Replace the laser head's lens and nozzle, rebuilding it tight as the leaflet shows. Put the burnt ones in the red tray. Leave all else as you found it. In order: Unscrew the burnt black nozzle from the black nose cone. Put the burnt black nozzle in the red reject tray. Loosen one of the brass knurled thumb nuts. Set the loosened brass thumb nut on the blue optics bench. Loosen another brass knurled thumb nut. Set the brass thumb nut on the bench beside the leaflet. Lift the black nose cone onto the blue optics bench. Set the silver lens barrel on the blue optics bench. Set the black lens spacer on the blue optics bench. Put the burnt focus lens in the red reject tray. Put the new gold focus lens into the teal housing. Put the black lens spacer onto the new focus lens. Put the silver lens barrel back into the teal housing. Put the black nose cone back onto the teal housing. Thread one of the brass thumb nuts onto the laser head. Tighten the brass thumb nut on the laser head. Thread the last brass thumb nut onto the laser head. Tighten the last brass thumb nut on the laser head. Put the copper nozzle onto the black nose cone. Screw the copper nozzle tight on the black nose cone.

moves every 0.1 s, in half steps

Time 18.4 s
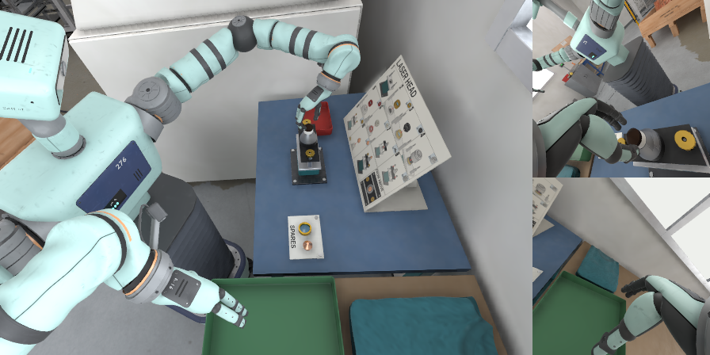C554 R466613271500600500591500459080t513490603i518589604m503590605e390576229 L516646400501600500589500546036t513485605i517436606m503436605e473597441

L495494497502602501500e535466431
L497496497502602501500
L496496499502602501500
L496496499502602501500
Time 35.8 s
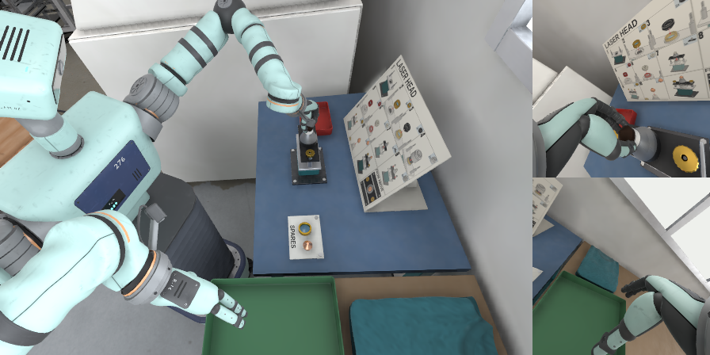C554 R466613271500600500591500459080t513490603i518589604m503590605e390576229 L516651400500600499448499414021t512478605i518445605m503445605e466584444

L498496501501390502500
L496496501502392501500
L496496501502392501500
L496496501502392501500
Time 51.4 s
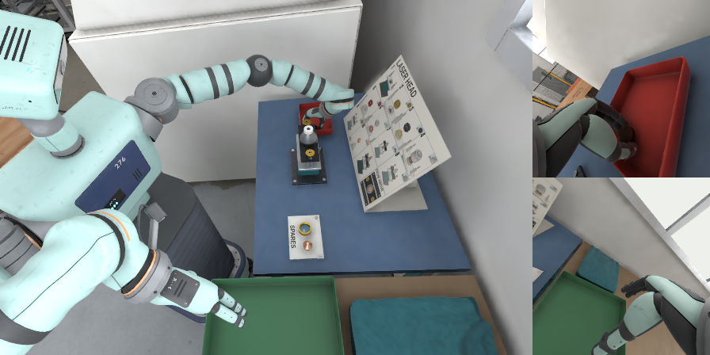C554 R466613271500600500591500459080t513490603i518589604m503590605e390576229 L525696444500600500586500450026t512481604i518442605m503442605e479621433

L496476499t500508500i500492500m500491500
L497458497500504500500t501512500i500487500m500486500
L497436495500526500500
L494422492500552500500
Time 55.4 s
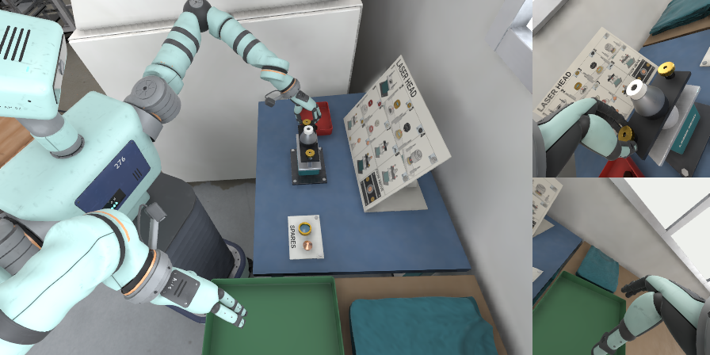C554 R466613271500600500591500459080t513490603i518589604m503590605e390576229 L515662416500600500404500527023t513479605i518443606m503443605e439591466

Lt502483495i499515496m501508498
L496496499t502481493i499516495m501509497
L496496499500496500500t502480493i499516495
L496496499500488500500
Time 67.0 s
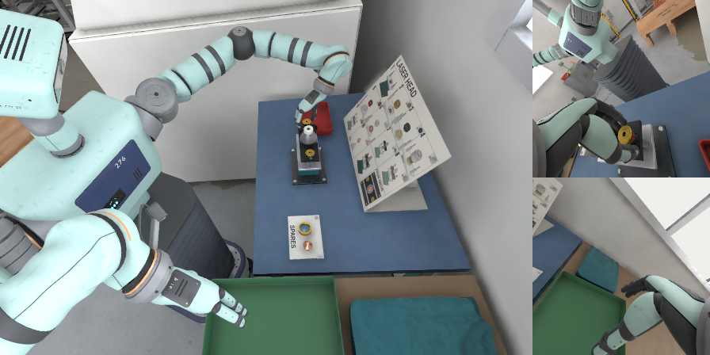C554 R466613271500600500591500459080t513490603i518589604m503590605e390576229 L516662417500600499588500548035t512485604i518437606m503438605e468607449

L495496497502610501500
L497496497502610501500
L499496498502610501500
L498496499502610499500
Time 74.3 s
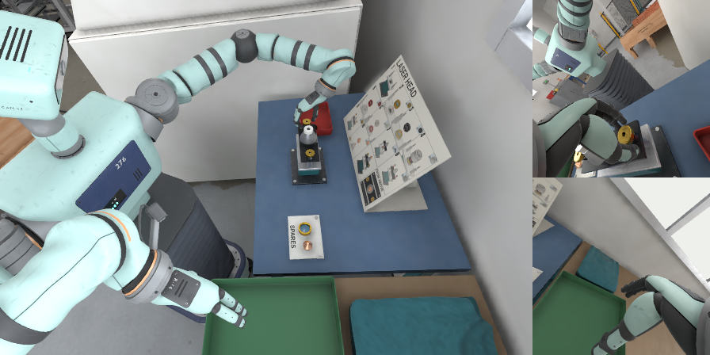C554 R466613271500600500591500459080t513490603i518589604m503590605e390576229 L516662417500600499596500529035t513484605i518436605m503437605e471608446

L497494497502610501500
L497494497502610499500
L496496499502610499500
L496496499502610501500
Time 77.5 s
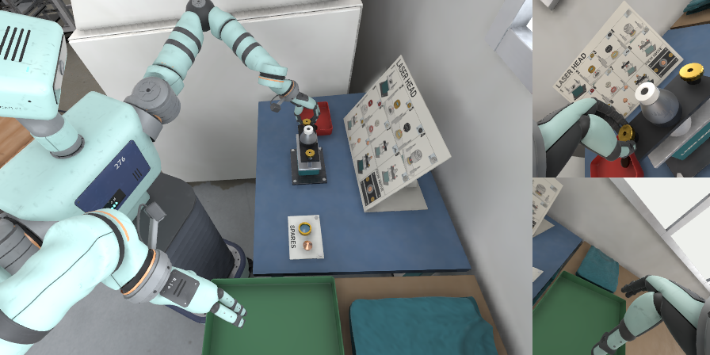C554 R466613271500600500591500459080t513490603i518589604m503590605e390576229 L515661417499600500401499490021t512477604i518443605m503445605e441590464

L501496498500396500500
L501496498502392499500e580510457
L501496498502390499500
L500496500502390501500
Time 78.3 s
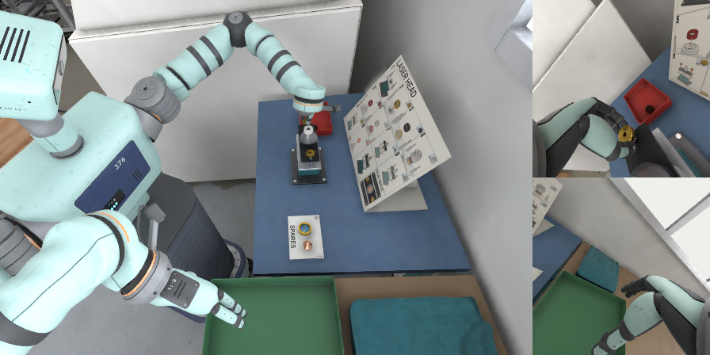C554 R466613271500600500591500459080t513490603i518589604m503590605e390576229 L516661417500600499518500402021t511478604i518444605m503446605e469595445

L498496499502390501500
L499496502500390500500
L498496501500390500500
L498496501500390500500
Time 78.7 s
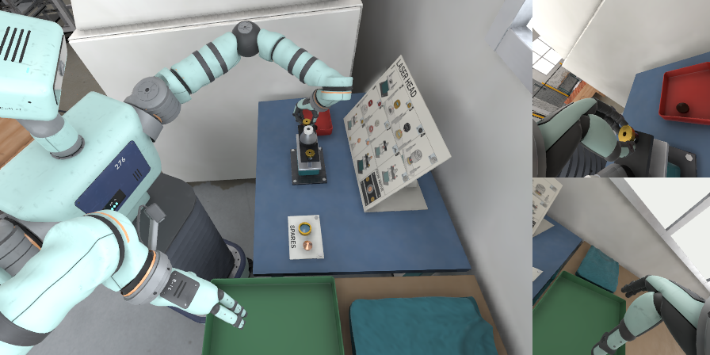C554 R466613271500600500591500459080t513490603i518589604m503590605e390576229 L516661417500600500585500448021t511478604i518443605m503445605e475599439

L498496501500390500500
L498496501500390500500
L498496501500390500500
L498496501498390499500
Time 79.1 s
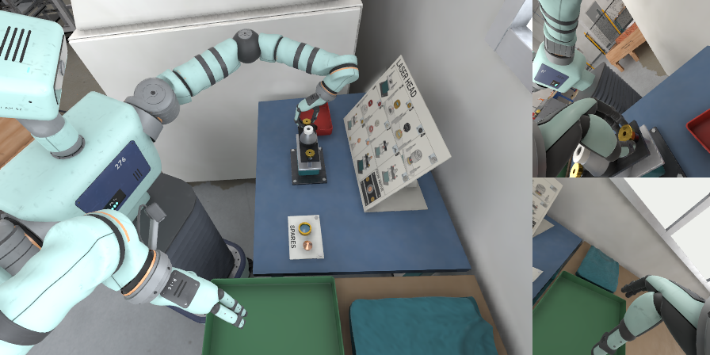C554 R466613271500600500591500459080t513490603i518589604m503590605e390576229 L516661417500600501596500527021t512477604i518443605m503445605e473606443

L496496501498388499500
L496496501498388499500
L496496501498390499500
L496494501498390499500t505485496i500510497e432460553
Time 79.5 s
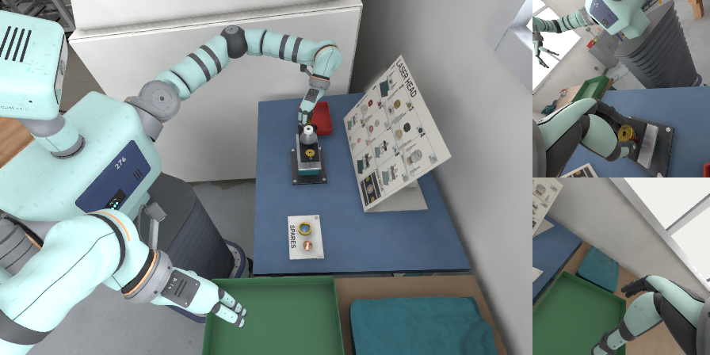C554 R466613271500600500591500459080t513490603i518589604m503590605e390576229 L516661417500600501545499590021t512477604i518443605m503445605e462609455

L496494501498388499500
L496494499498388499500
L496494499498396499500
L496494499498436499500
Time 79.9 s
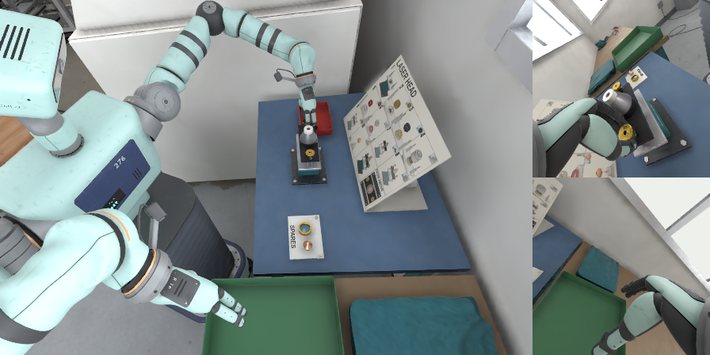C554 R466613271500600500591500459080t513490603i518589604m503590605e390576229 L516661417499600501470499595021t514477604i518443605m503445605e448593462

L496496499499476498500
L497496497
hold
hold
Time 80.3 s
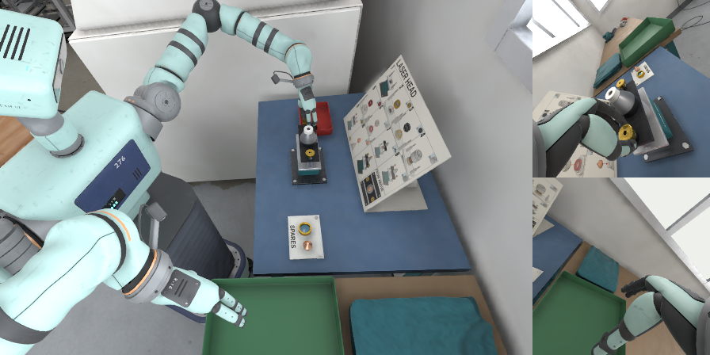C554 R466613271500600500591500459080t513490603i518589604m503590605e390576229 L516661417500600500465500594021t514477604i518443605m503446605e446590462

L496488499t501485496i499511497m501503499
L496478499500504500500
L494464500500512500500
L490458506498524499500t501490498i499508498m500502500
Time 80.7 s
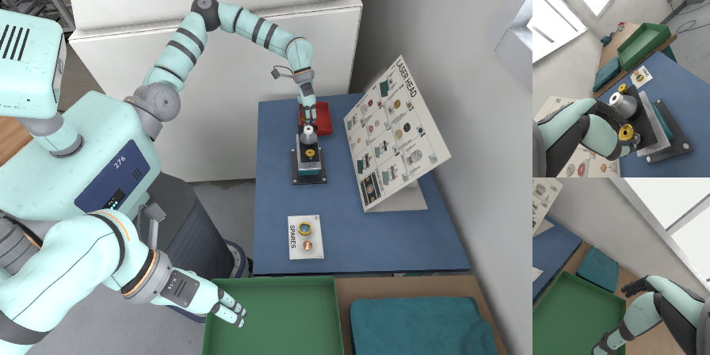C554 R466613271500600500591500459080t513490603i518589604m503590605e390576229 L515656417500600500471500596021t513477604i518443605m503445605e446589462

L478476521500552500500
L464504534500578500500t501488497i499509498m500503499
L454532542500596500500t501486496i500510497
L450552549500604500500t501485496i500511497m501504498
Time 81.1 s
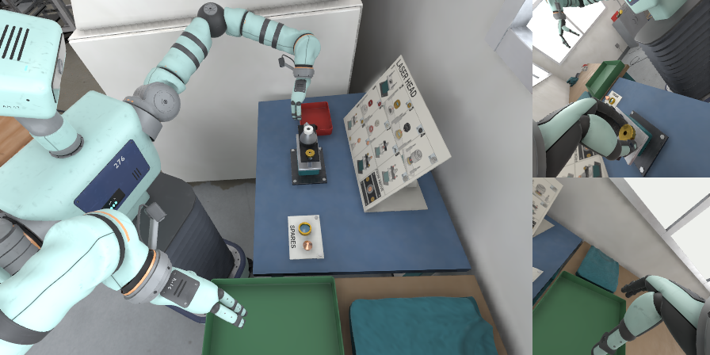C554 R466613271500600500591500459080t513490603i518589604m503590605e390576229 L507660425500600500531500595021t513478604i518443605m503445605e449595462

L450570547500606500500
L452584541502606501500
L454590540502604501500
L457590536502600501500
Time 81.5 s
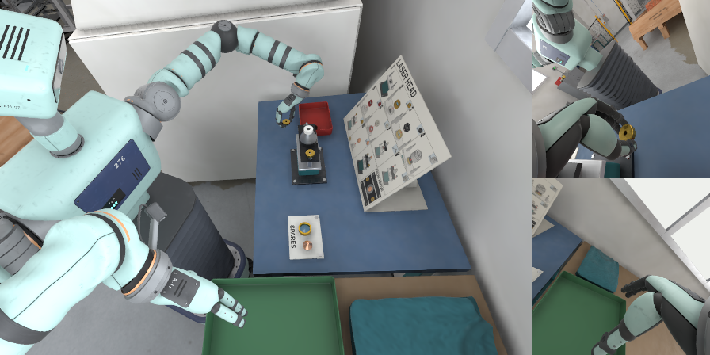C554 R466613271500600500591500459080t513490603i518589604m503590605e390576229 L498679435500600499589500545021t513477604i518443605m504445605e455607461

L463586530502588501500
L471580523502574501500
L482562514502548501500
L491540504502524499500
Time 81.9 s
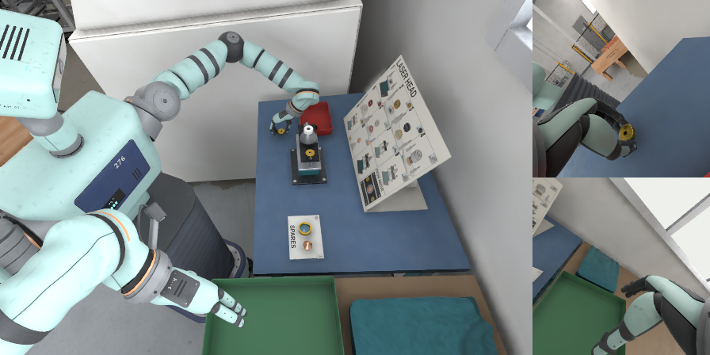C554 R466613271500600500591500459080t513490603i518589604m503590605e390576229 L493695439499600499600501501021t513477604i518443605m504445605e458615459

L494522498
L496512499t501488496i499509497m500503499
Lt501490498i499508498m500502500
hold
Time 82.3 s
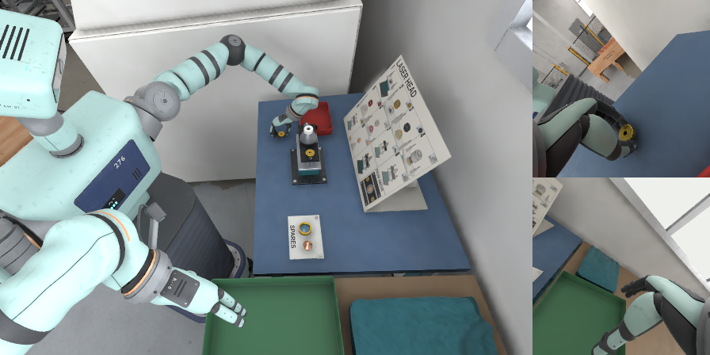C554 R466613271500600500591500459080t513490603i518589604m503590605e390576229 L493697439500600500600500499021t513478604i518443605m503445605e459617458

hold
Lt501495499i500504499m500501499
Lt500500499i500501500m500500499
Lt500501500i500499500m500499500
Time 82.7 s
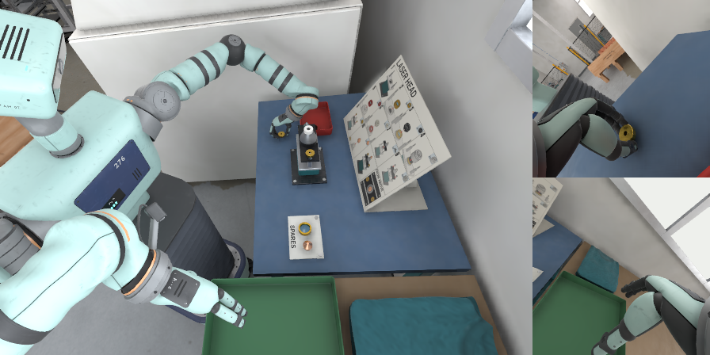C554 R466613271500600500591500459080t513490603i518589604m503590605e390576229 L493697439500600500600500499023t513479604i518442605m503445605e459617458

L498496499500498500500t500501500i500498500m500498500
Lt500502500i500498500m500497500
L496490499t500502500i500497500m500497500
L496472499500504500500t500508500i500492500m500491500
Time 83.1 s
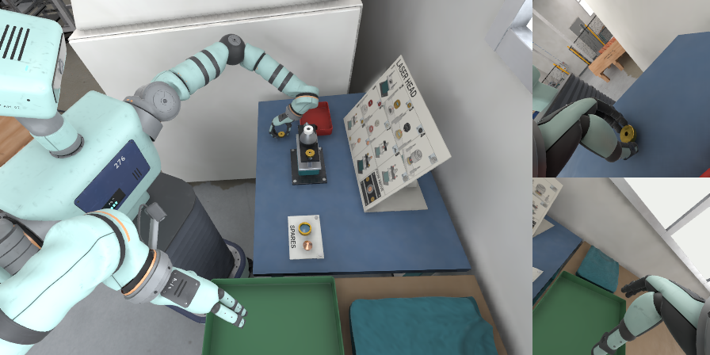C554 R466613271500600500591500459080t513490603i518589604m503590605e390576229 L493696439500600500600500500029t513481605i518439605m503441605e459617459

L499452496500512500500t500513500i500486500m500486500
L504426486500542500500i500490500m500488500
L507404475500572500500
L512396464500590500500m500497500
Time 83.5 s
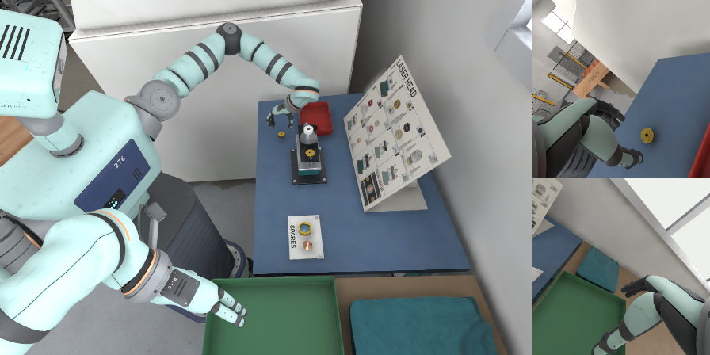C554 R466613271500600500591500459080t513490603i518589604m503590605e390576229 L495679435500600500592500462053t513493605i518428605m503428605e458608458

L516398457500600500500
L518408449500604500500
L520420441502608501500
L523434436502610501500
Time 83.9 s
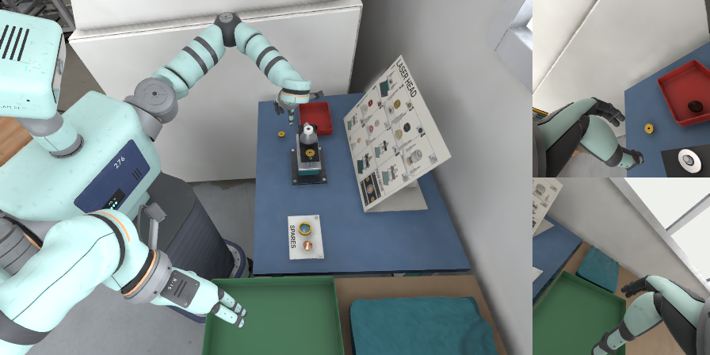C554 R466613271500600500591500459080t513490603i518589604m503590605e390576229 L499661424500600500536500407054t513494605i518428605m503427605e460599455

L524444432500610500500
L525450430500610500500
L525450430500608500500
L524452432500608500500
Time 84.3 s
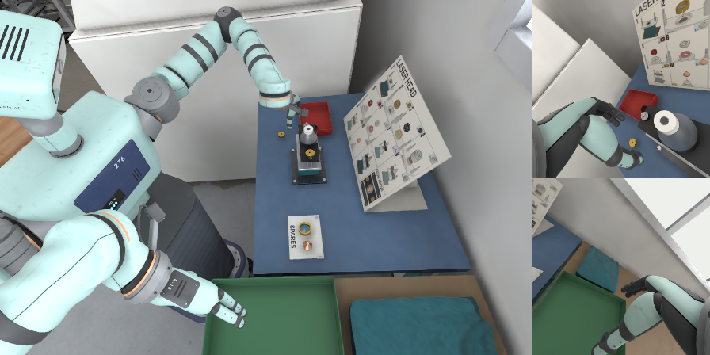C554 R466613271500600500591500459080t513490603i518589604m503590605e390576229 L505650409499600500455500411054t513494605i518428605m503427605e462595453

L524458432498610499500
L527472430498610499500
L527490429498608499500
L524514432496604499500
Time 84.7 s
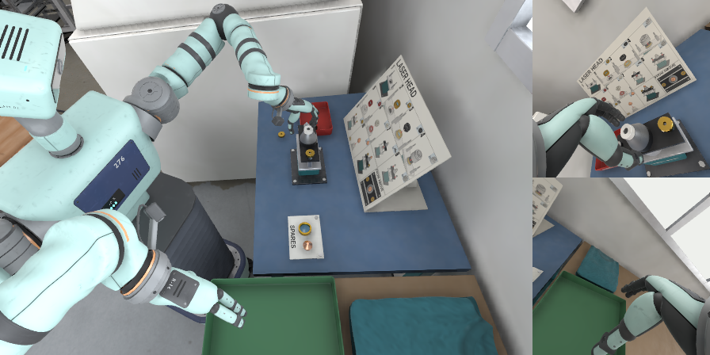C554 R466613271500600500591500459080t513490603i518589604m503590605e390576229 L511646393500600502404500473054t513494605i518428605m503427605e459594455

L522530440496598501500
L516530457496576501500
L510524471496550499500
L505516483496530499500
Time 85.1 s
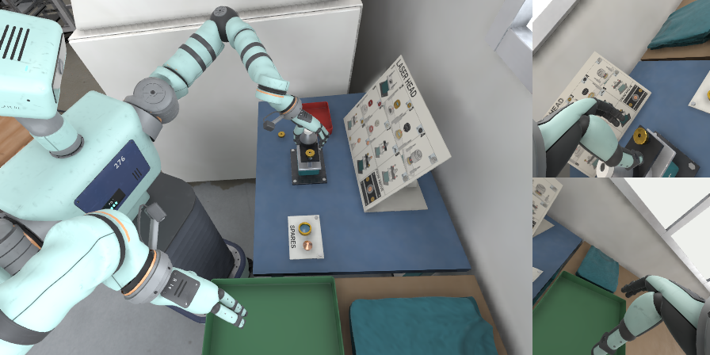C554 R466613271500600500591500459080t513490603i518589604m503590605e390576229 L515653385500600501403499523054t513494605i518428605m503427605e458595456

L501508490496518499500
L499504496498508499500
hold
hold
hold
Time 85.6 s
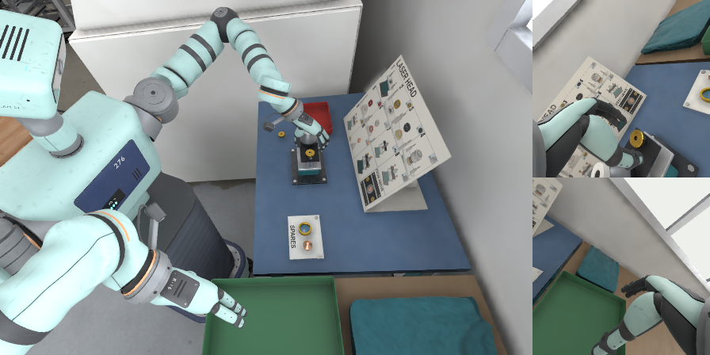C554 R466613271500600500591500459080t513490603i518589604m503590605e390576229 L515654384500600500404500529054t513494605i518428605m503427605e459596456

hold
L499504498t500497500i500503500m500503500
L499510498t500495500i500505500m500505500
L499516498t500495500i500505500m500505500
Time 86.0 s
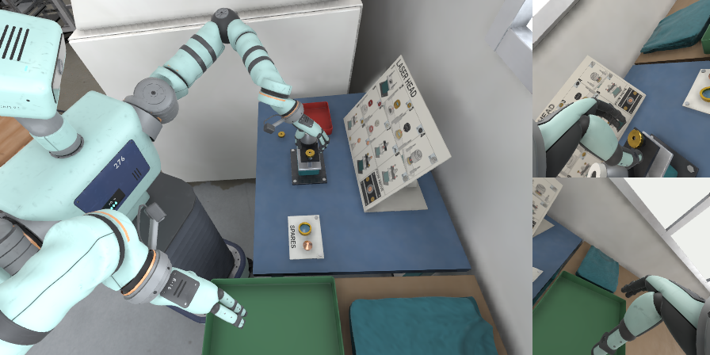C554 R466613271500600500591500459080t513490603i518589604m503590605e390576229 L515656383500600500404500529047t513491605i518431605m503431605e459597456

L496520499t500495500i500505500m500505500
L496520499t500496500i500505500m500505500e508504494
L496516499t500496500i500505500m500505500
L498510499t500496500i500505500m500505500
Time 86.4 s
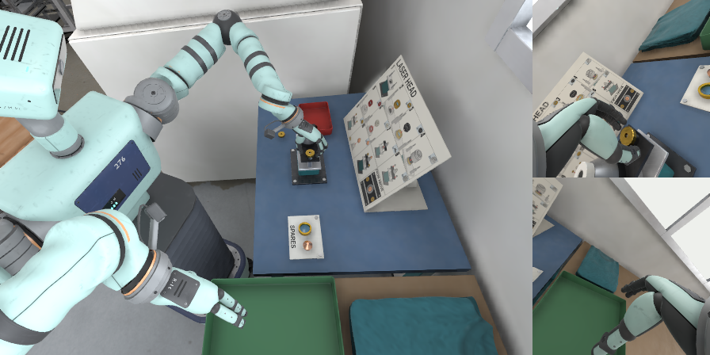C554 R466613271500600500591500459080t513490603i518589604m503590605e390576229 L515661383500600500404500529037t513486605i518437605m503437605e460598455

L498506499t500496500i500505500m500505500
Lt500496500i500505500m500505500
Lt500496500i500505500m500505500
L498496501500498500500t500496500i500505500m500505500
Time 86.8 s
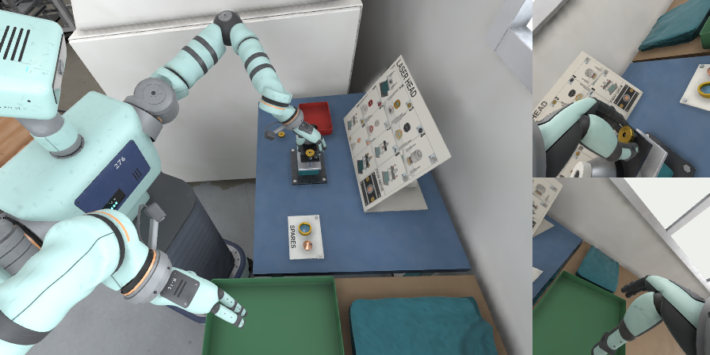C554 R466613271500600500591500459080t513490603i518589604m503590605e390576229 L515662383500600500404500528026t513482605i518443605m503443605e460598455

Lt499495500i500505500m500505500
Lt499495500i499500500m500500499
L496498499500498500500t500499500i500502500m500501500
Lt501491498i499508498m500504499
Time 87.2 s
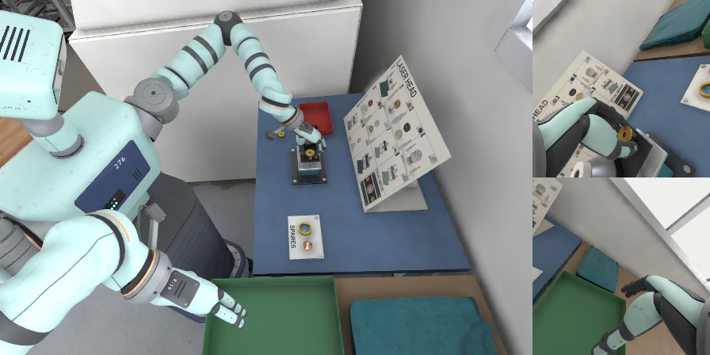C554 R466613271500600500591500459080t513490603i518589604m503590605e390576229 L515662383500600500404500527024t513479605i518443606m503443606e460598455

Lt502483495i499514496m500508498
L498498499500498500500t502478492i499517494m501510496
L498496501500496500500
L498496501500490500500t502477492i500517494m501510497
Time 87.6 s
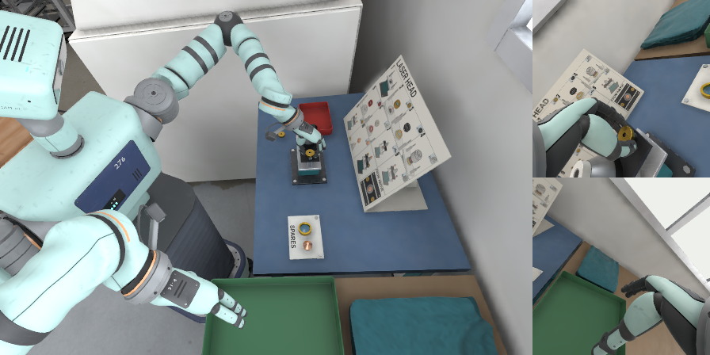C554 R466613271500600500591500459080t513490603i518589604m503590605e390576229 L515662383500600500403500525020t513478604i518445605m504445605e461598455

L498496501500480500500
L496496499500472500500
L496496499500466500500
L496496499500460500500
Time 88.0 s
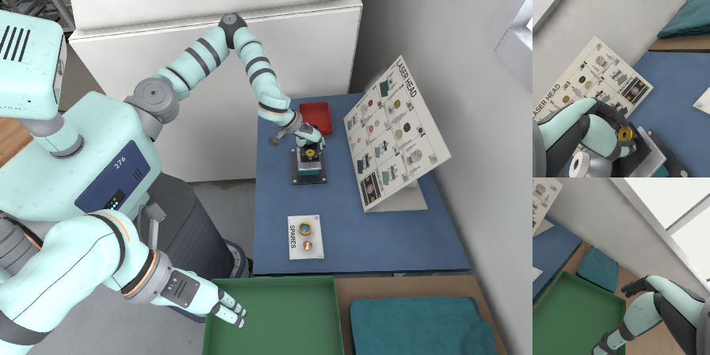C554 R466613271500600500591500459080t513490603i518589604m503590605e390576229 L515662383500600500400500502020t512478604i520446605m504445606e464600452

L496496499500454500500
L496496501502446501500
L496496501502436501500t505477492m500510496
L496498499502418501500
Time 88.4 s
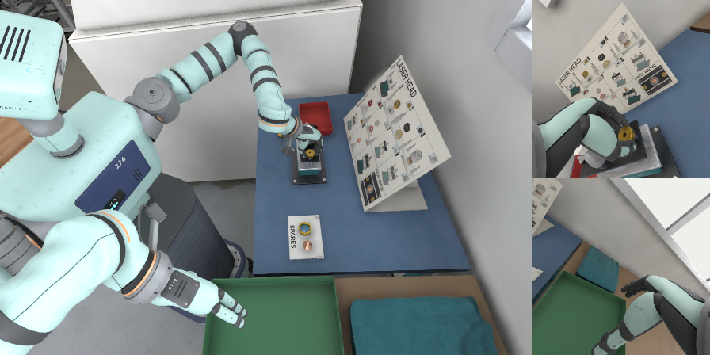C554 R466613271500600500591500459080t513490603i518589604m503590605e390576229 L516662383499600500409499458020t513478604i520446605m504445606e470602446

L496498499500400500500e554492421
L496498499500392500500e548466413
L496496499502390501500e540462409
L496496499504390501500e532472417
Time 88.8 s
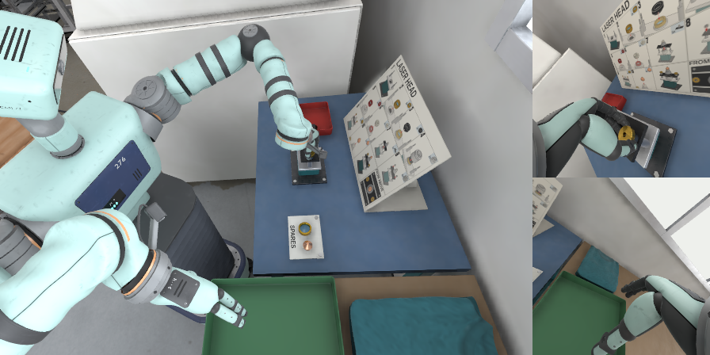C554 R466613271500600500591500459080t513490603i518589604m503590605e390576229 L516662384500600499468499405020t514478604i520446605m504445605e480597429

L496496499502390501500e525486430
L496496499500390500500
L496496499500390500500
L496496499500390500500
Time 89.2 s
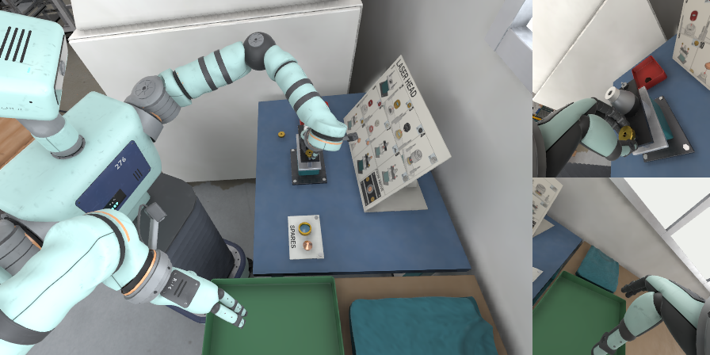C554 R466613271500600500591500459080t513490603i518589604m503590605e390576229 L515662384500600500549500413020t514478604i520446605m504445605e484597419

L496496499500390500500
L497496497500392500500
L497496497500392500500
L496498499500392500500e493548533
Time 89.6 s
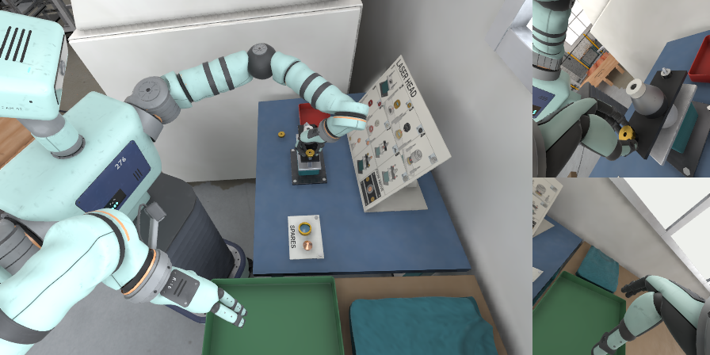C554 R466613271500600500591500459080t513490603i518589604m503590605e390576229 L515662384500600500597500477020t514478604i520445606m504446605e484606421

L496498499500392500500
L496496499500392500500
L498498499500392500500
L498498499500390500500
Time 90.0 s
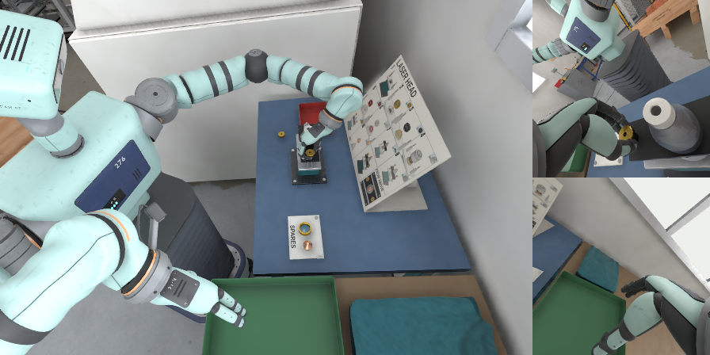C554 R466613271500600500591500459080t513490603i518589604m503590605e390576229 L515662384500600501583500556020t515478604i520446606m504446605e479618434

L496496499500390500500
L496498499498390499500
L496496499498398499500
L496496499498438499500e466518536
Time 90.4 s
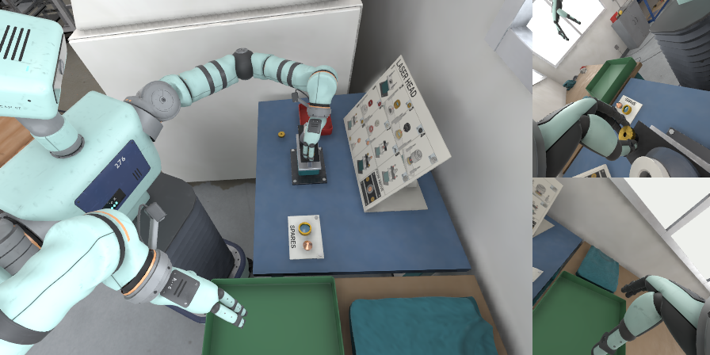C554 R466613271500600500591500459080t513490603i518589604m503590605e390576229 L515662384499600500521500598020t514478604i520446605m504446606e467624449

L496496499498478499500
hold
hold
L496496499501502498500t502482495i498512496m500507497
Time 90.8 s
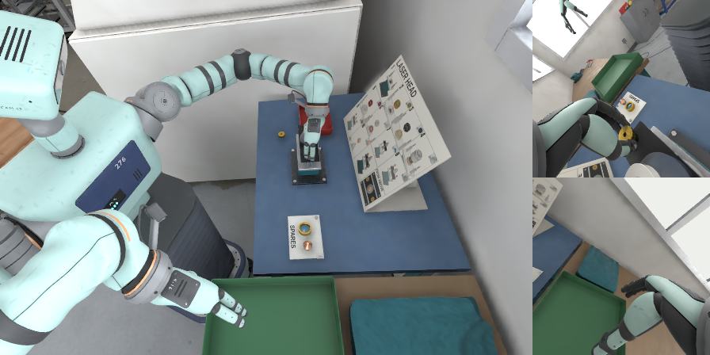C554 R466613271500600500591500459080t513490603i518589604m503590605e390576229 L515662383499600499516501599020t514478604i520446605m504446606e465626451

L496496499502504499500t501494499i499504499m500502499
L498496499502506501500t500501500i500499500m500499500
L498496499500512500500t500501500m500499500
L498498499500540500500t500501500i501498500m500498500
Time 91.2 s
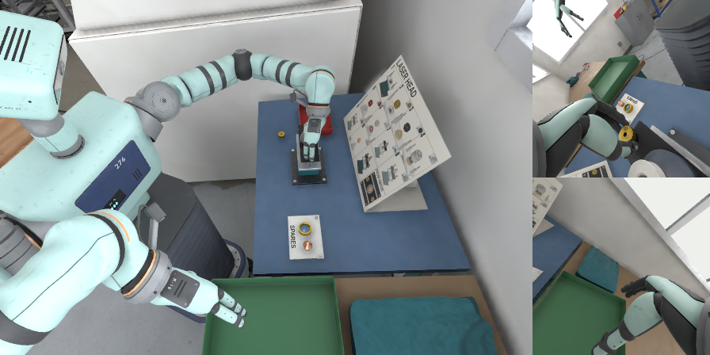C554 R466613271500600500591500459080t513490603i518589604m503590605e390576229 L515662384500600500526500597024t514480605i519443606m503444606e466625450

L496498499500570500500t500502500i500498500m500498500
L498498499501590498500t499505500i500494500m500494500
L499496498501602498500t499506500i499494500m500494500
L497494497500606500500t499503500
